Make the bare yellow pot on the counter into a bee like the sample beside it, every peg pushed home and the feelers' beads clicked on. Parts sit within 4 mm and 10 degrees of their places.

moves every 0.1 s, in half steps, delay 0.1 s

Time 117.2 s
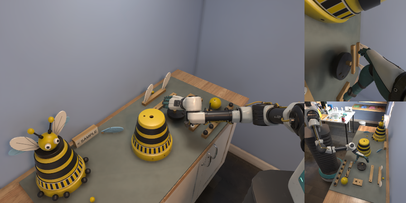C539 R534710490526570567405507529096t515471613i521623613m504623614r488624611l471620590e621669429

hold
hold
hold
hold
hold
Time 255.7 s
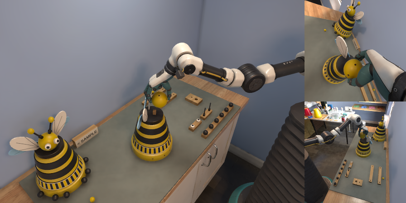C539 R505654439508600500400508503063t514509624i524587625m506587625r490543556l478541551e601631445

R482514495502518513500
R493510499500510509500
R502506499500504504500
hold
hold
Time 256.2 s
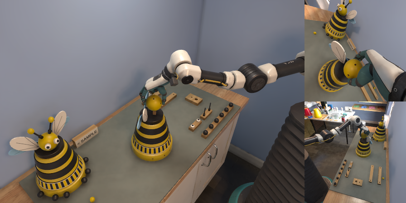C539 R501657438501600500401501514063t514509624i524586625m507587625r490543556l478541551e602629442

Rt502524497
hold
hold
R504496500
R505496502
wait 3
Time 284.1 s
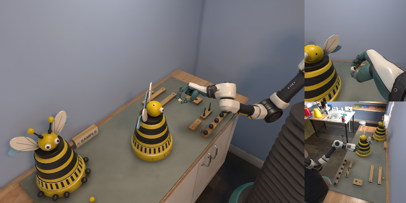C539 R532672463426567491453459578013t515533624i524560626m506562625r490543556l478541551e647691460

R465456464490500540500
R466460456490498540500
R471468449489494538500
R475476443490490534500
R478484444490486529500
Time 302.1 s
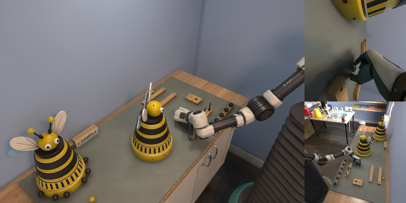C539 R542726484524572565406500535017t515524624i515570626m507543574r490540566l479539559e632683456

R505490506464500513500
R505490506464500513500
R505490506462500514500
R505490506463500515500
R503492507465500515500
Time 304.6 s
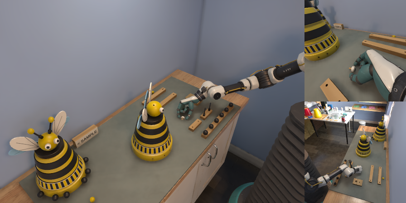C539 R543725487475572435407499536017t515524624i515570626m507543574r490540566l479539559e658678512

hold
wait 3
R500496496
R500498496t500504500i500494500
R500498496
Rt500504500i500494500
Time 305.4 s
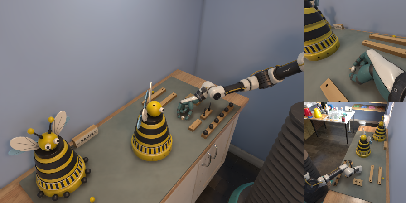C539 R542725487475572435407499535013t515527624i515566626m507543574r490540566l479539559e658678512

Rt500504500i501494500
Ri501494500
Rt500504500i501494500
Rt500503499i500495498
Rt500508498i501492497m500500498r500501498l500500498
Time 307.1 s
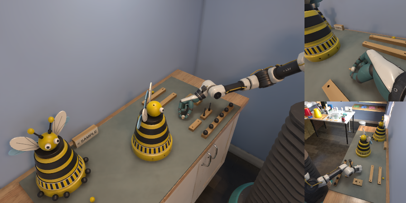C539 R542720487475572436407499536007t515530624i516560626m507544564r490541557l478541552e658676515

R492430484505510496500m500501499r500501499l500501499
R479420470507518492500
R466412456509524491500
R461412450511530490500t502513497r499502499
R460418444511532490500
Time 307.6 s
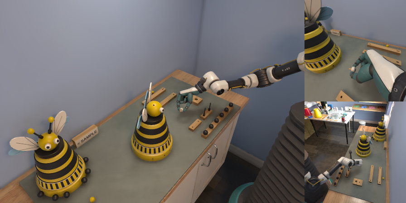C539 R536701480469578445414502551008t515530624i516560626m507545563r490542556l478542551e651678508

R461422437509534491500
R464422433509536491500
R467424431508536489500
R470424428506536490500
R474422426507536492500
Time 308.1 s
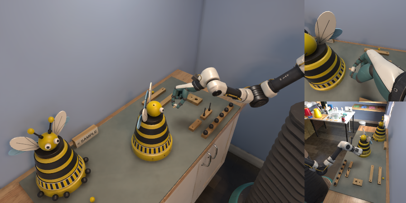C539 R526682465461584461434504575007t516530624i516560626m507545563r490543556l478542551e632682473

R477420424508536494500
R482418425510536493500
R484420430508534494500
R483426437507532497500
R482448453506524499500
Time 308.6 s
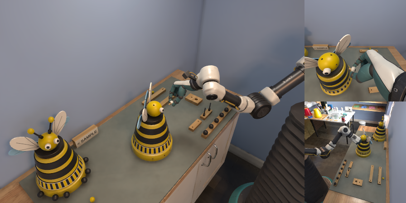C539 R521665449457588478458502591007t516530624i516560626m507545563r490543556l478542551e620670446

R480474467505516502500
R484492485503508501500
R493498494
hold
R504496498501500502500
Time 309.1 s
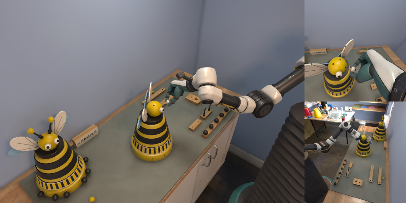C539 R517661444455588485468500595007t516530624i516560626m507545563r490543556l478542551e615660437

hold
hold
hold
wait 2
R500498500
R496500497500498500500
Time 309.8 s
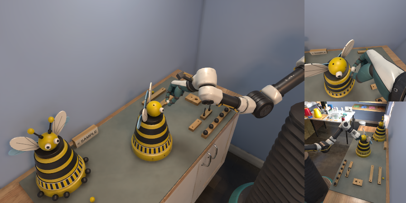C539 R517660444455588485468499595007t516530624i516560626m507545563r490543556l478542551e615660437

R492500497498498501500
R492500497498496501500
R493500499
R495498498
hold
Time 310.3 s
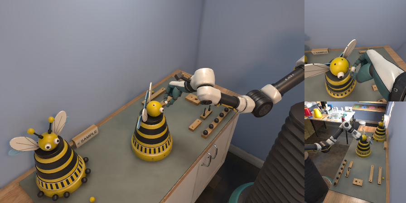C539 R514662443455588484466500594007t516530624i516560626m507545563r490543556l478542551e614659438

R499496498
R501498497
R501498497
R501498497
R499498498
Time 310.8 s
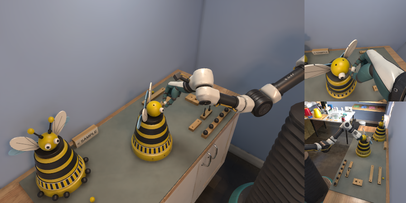C539 R514662443455588484466500594007t516530624i516560626m507545563r490543556l478542551e614658437

hold
R501496497
R501496497
hold
R501498497
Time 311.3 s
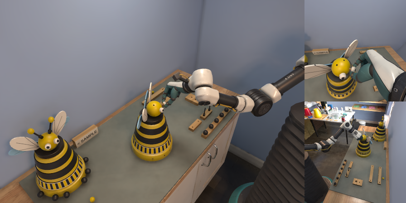C539 R513662443455588483466500594007t516530624i516560626m507545563r490543556l478542551e614658437

hold
hold
R502496499
hold
hold
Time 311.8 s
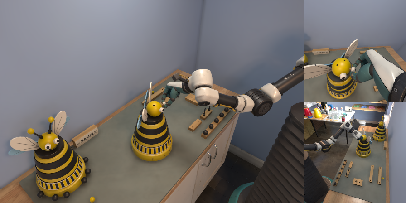C539 R512662443455588483466500594007t516530624i516560626m507545563r490543556l478542551e614658437

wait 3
R501496497
R498498496
R496498495
R494500496
R494500496
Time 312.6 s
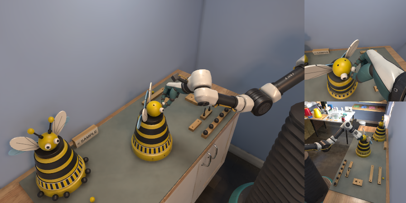C539 R512662442455588484466500594008t516530624i516560626m507545563r490543556l478542551e613657437

R494500496
hold
R504496498
hold
hold
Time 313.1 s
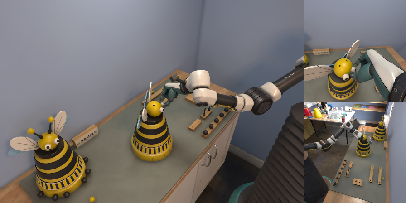C539 R510663442455588484466500594008t516530624i516560626m507545563r490543556l478542551e613656437

hold
hold
hold
Rt501512497i502490497
Rt501505499i501496499
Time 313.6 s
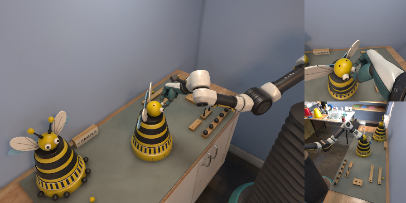C539 R510663442455588484466500594008t516530624i516560626m507545563r490543556l478542551e613656437

Rt500499500i500501500
Rt500497500i499503500
Rt500495500i499504500
Rt500495500i499506500m500500503r500499504l500499503
R502496499t500499500m500499504
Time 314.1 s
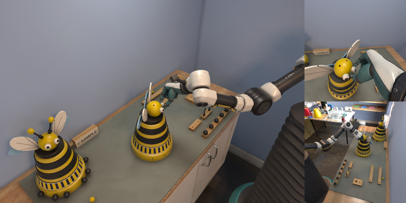C539 R510663442455588483466500594013t515526625i515564626m507545563r490543556l478542551e613656437

Rm499499508r500498507l501498506
Rr500500504
Ri500499500r500501503l500500503
Rm500500502r500500502l500500502
Rm500500502
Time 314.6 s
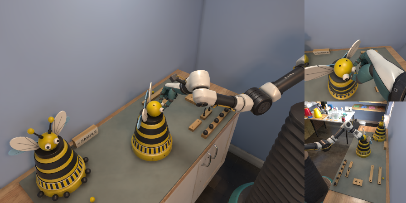C539 R510663442455588483466500594015t516526625i515568626m506543571r490542563l478540557e613656437

Rm500500502
R512482501m500500502r500499501l501500501
R520466504
R522458505r500499501
R520462506m500501501r500500501
R515474504r500500501
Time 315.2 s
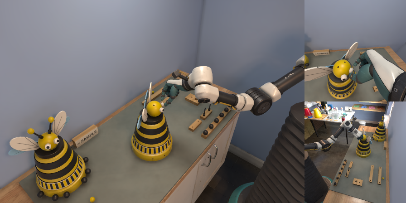C539 R513658443455588483466500594014t516526625i515567626m506543573r490540565l479540559e613656437

hold
R504496498
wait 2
Ri500501500
Rt499494501i501509501m499500508
Rt499481502i501521502m499505527
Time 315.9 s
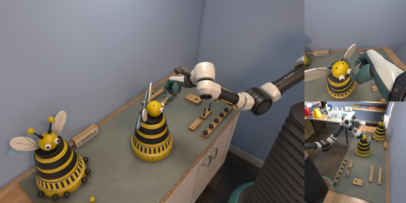C539 R514655443455588484466500594015t516526625i515568626m506544574r490540566l479540559e613656437

Rt500469500i504531500m498530546
Rt500469497i507528497m501553541
Rt500479496i505517496m502550523
Ri503508497m500536505
Ri502505498m500518500
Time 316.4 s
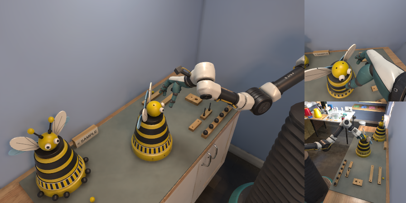C539 R514655443455588483466500594088t515492624i522600626m506589625r490540566l479540559e613656437

Rm500509500
hold
hold
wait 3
R521504512501500497500t500513502i500496500m500493500
R542514527500502496500t500518502i500491500m500488500
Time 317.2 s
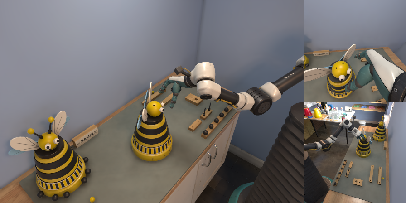C539 R514655443455588483466500594096t515488623i523601626m506606625r490540566l479540559e613657437

R565522544501502493500t500517501m500488500
R581526554502502490500t500512500m500488500
R588530560505500487500t500512500i500494499m500488500
R589536562507500486500t500515500i500491499m500488500
R585542562508496485500t500513500i500490500m500488500
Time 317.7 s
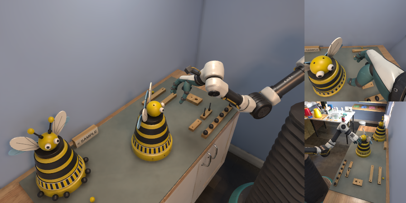C539 R532663456462591486467501594061t515512624i523589626m506586625r490540566l479540559e622672447

R578550562512494483500t500510500i500489500m500488500
R575556564514488482500t500507500i500488500m500488500
R570558564515484484500t500502500i500488500m500495500
R570562564515480484500t500502500i500494500m500495500
R570562564514478482500i500495500m500496500
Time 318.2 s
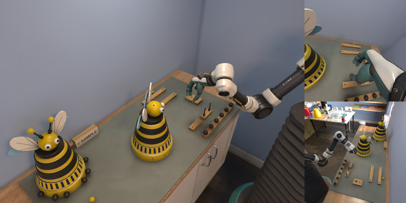C539 R552677473475597493458496591032t515525625i523571626m506571625r490540566l479540559e636685465

R572560563513476481500t501504499i500499499m500497499
R571558561513474481500t501500500i500499500m500499500
R573556560513472481500t500501500i500499500m500499500
R575554560511472481500t500499500
R571554552509472482500
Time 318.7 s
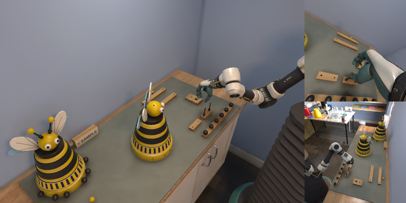C539 R569692488491600500440495580027t515526624i523569625m506568625r490540566l479540559e652689489

R563552543507476483500
R544546528507480486500
R525536515504486489500
R508520503
R501508497501498497500
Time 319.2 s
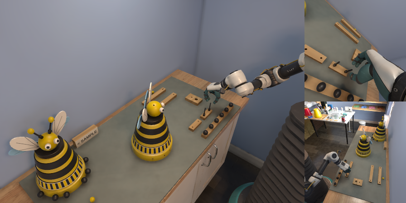C539 R583705499504600505424500565026t515526624i523568625m506567625r490540566l479540559e669677517

hold
hold
R499496498
hold
hold
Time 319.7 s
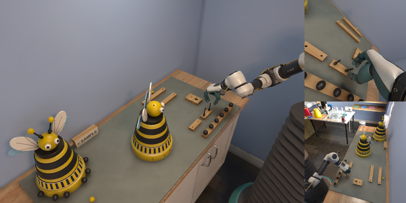C539 R583706498505600506424500565026t515526624i523568625m506567625r490540566l479540559e669677517

hold
hold
R497498495
hold
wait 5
R499516498
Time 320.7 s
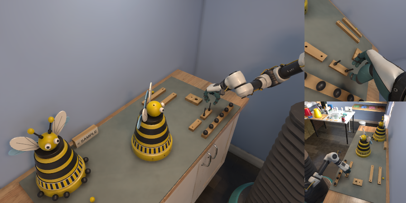C539 R583706498505600506424500565026t515526624i523568625m506567625r490540566l479540559e669678516

R499532498
R500542500
R500542500
R501538502
R502532499
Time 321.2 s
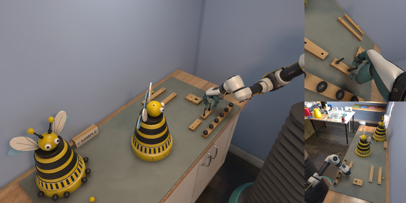C539 R583714499505600506424500565026t515526624i523568625m506567625r490540566l479540559e672682512

R502526499
R501522497
R501512497
R501504497
hold
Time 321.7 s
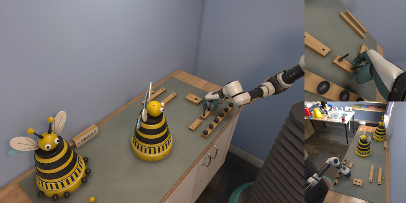C539 R583721499505600506424500565026t515526624i523568625m506567625r490540566l479540559e675685508

Rt500504500i500495500m500495500
hold
Ri500495500m500495500
Rt500504500i500499500m500495500
Rm500495500
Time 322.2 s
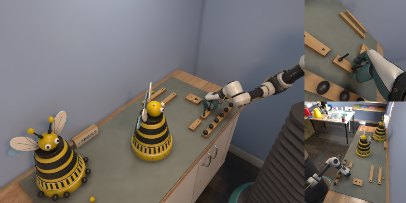C539 R583721499505600506424500565018t515530624i523564626m506561625r490540566l479540559e675684508

Rt500503500m500495500
Rt500503501m500495500
Rt500504501m500495500
Rt500504500m500500499
Rt500506499
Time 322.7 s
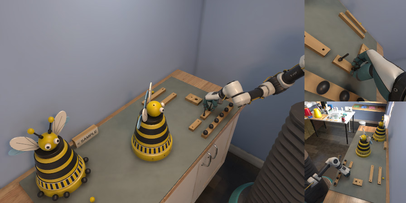C539 R583721499505600506424500565011t515534625i523564626m506556626r490540566l479540559e675685508

Ri500497499m500497498
Rt500508497i500495498m500493498r500500498l500500499
Rt500509497i500494498m499492498r500500497l500500497
Rt500505498i500498500m500496499
Rt500506498i499497499r500500497
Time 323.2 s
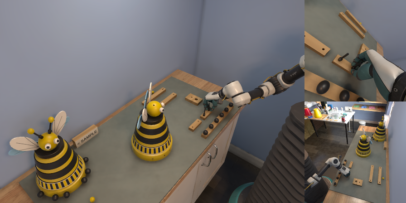C539 R583721499505600506424500565002t515539624i524562625m506551624r490540564l479540557e675685508

Rt501507498i499496499r500500497l501501498
Ri499495499m500499500l501501498
Rr500500497l501501498
R496486497t501510496i499494498m500498499l500500498
R496468497t500508497i499495498m500499499r500501497l500500498
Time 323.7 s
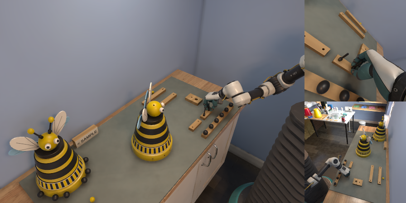C539 R583721499505600506424500565002t516540624i524562625m506551624r490540560l479541554e675684508

R496448497498500501500i499494498l500500498
R492436497496500502500m500499500r500501498l500501498
R479426492495502504500r500501498
R460414486494502507500
R445410477494502507500
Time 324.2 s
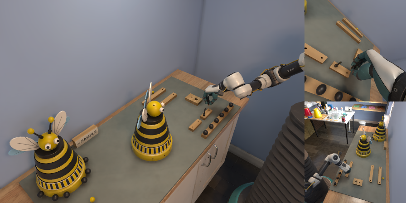C539 R580706498502600503425500566001t516540623i524562625m506551624r490542556l478541551e669678516

R435412471493502508500r499502499
R429420463493502508500
R425426458491500509500
R424432452490498507500
R422434448490498507500
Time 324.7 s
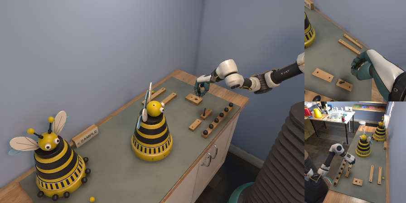C539 R560684489495600495425500566001t516540623i524562625m506551624r490543556l478542551e645681499

R423438446491498509500
R424440443489498510500
R426442442488496508500
R427444440488494508500
R427444440486492509500
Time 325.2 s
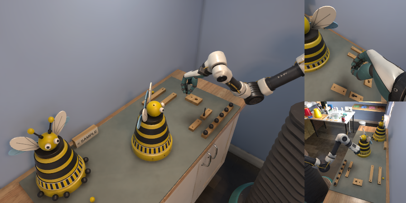C539 R540670475489598485423501564001t516540623i524562625m506551624r490543556l478542551e624675475

R426446438486492509500t501507498i499492498
R427444440486492509500t501509497m500498499
R427444440486490509500t501510496i498491497m500497499
R425444440486488509500t501512496
R423446441486486509500
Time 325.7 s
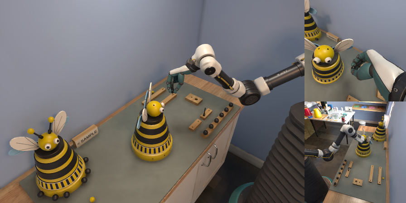C539 R522658461485595473418504558000t516540623i524561625m506550624r490543556l478542551e613664463

R427450444487484510500
R431456449487482510500
R444472456489484510500
R462494467493486508500
R481508478494490507500
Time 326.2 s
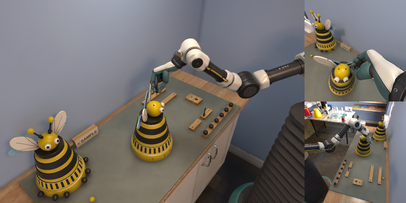C539 R503649447484590461410503544000t516541624i524561625m506550624r490543556l478542551e604645454

R493506490
Rt501507498i499492498m500501501
hold
hold
Rm500500499
